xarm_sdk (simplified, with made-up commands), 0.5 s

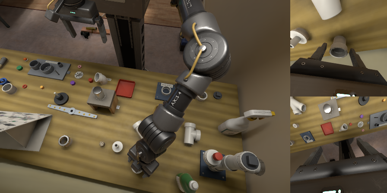R 317 20 337, 0 0 -100, 0 -100 0, 110. L 687 285 42, 30 -18 -94, 50 86 -1, 73. Base. Camera 696 324 723, -44 -11 -89, -23 97 -1
right.set_servo_cartesian([316.8, 19.9, 336.5, 180.0, 0.0, -0.1])
right.set_gripper_position(850)
left.set_servo_cartesian([686.6, 284.8, 42.4, -179.6, 20.2, 149.8])
left.set_gripper_position(564)
base.move(0.0, 0.0, 0.0)

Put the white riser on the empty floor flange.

right.set_servo_cartesian([316.4, 19.7, 336.7, 180.0, 0.0, -0.1])
left.set_servo_cartesian([686.3, 284.8, 42.5, -179.7, 20.2, 149.8])
left.set_gripper_position(317)
